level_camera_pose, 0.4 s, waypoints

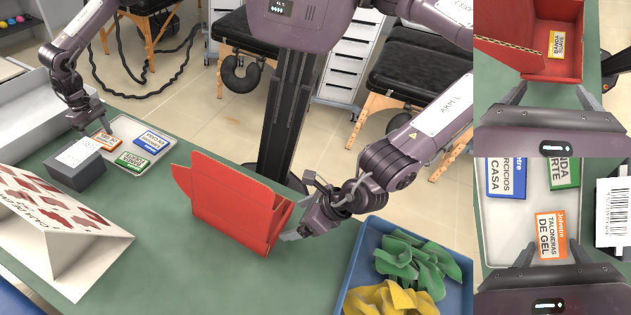R -423 708 744, 24 96 -11, -43 0 -90, 70. L 180 618 389, -43 86 26, 52 0 85, 100. Base. Camera 1508, 4 72 69, 100 -6 0
R394677436524596489457500410070 L545654347457586526552500585100 B500500500

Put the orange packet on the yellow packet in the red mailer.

R394677436524596489458500409046 L545655347457586526552500585100
